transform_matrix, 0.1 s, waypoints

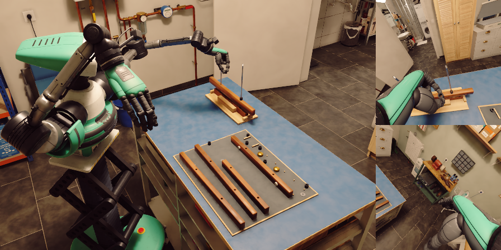R 431 -321 594, 0 0 -100, 88 -48 0, 96, tips 15 -12 123, 21 106 124, 4 106 125, -13 107 122, -28 104 102. L 476 564 288, 33 -18 -93, -51 -86 -2, 4, tips 15 -32 124, 16 -58 126, 7 -44 64, -10 -42 58, -22 -41 52. Base. Camera 797 -997 1096, -26 77 -58, 95 29 -5
right matrix: 0.480 0.877 -0.002 0.431 0.877 -0.480 0.003 -0.321 0.002 -0.004 -1.000 0.594; gripper: 0.096; thumb: 0.015 -0.012 0.123; index: 0.021 0.106 0.124; middle: 0.004 0.106 0.125; ring: -0.013 0.107 0.122; little: -0.028 0.104 0.102
left matrix: 0.794 -0.509 0.332 0.476 -0.477 -0.860 -0.179 0.564 0.377 -0.016 -0.926 0.288; gripper: 0.004; thumb: 0.015 -0.032 0.124; index: 0.016 -0.058 0.126; middle: 0.007 -0.044 0.064; ring: -0.010 -0.042 0.058; little: -0.022 -0.041 0.052
base: 0.000 0.000 0.000

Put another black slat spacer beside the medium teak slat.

right matrix: 0.477 0.879 -0.003 0.430 0.879 -0.477 0.005 -0.321 0.003 -0.005 -1.000 0.594
left matrix: 0.849 -0.401 0.344 0.443 -0.378 -0.916 -0.134 0.597 0.369 -0.016 -0.929 0.321; gripper: 0.000; thumb: 0.016 -0.040 0.122; index: 0.017 -0.050 0.124; ring: -0.010 -0.041 0.058; little: -0.021 -0.041 0.052
